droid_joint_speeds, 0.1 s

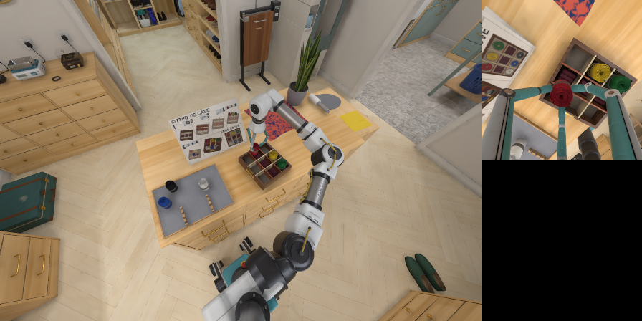R joints 110 67 -88 80 -87 105 11, 552 -437 148, 0 1 -100, -100 -5 0, 46, tips 0 -29 199, 26 15 199, -25 15 199. Torso joints 275. Camera 122 -48 925, 43 -29 -85, -56 -83 0

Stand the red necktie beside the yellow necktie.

[-0.08, 0.13, 0.02, -0.29, -0.12, -0.06, -0.43, 0.82, 0.000, -0.016, 0.000, 0.000, 0.000, 0.000, -0.009, 0.009, 0.001, 0.000]
